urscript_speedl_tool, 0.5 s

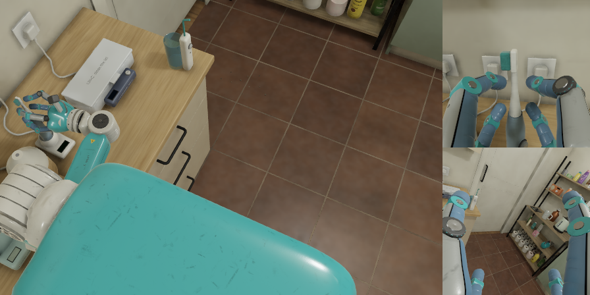R 458 666 264, -43 7 90, 87 29 40, 126, tips 0 -73 123, 72 0 123, 0 72 123, -72 0 123. L -507 944 587, -97 0 26, 19 -70 69, 38, tips 0 24 123, 24 0 123, 0 -27 123, -26 0 123. Camera 1952, 0 89 45, 100 0 0

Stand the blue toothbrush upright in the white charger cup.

speedl(in_tool([0.000, 0.000, 0.000, 0.00, 0.00, 0.00]), a=5) # right
rq_move(0) # right
set_thumb([0.000, 0.000, 0.000]) # right
set_index([0.000, 0.000, 0.000]) # right
set_middle([0.000, 0.000, 0.000]) # right
set_ring([0.000, 0.000, 0.000]) # right
speedl(in_tool([0.028, 0.029, -0.110, 0.14, -0.14, -0.01]), a=5) # left
rq_move(183) # left
set_thumb([0.000, 0.000, 0.000]) # left
set_index([0.000, 0.000, 0.000]) # left
set_middle([0.000, 0.000, 0.000]) # left
set_ring([0.000, 0.000, 0.000]) # left
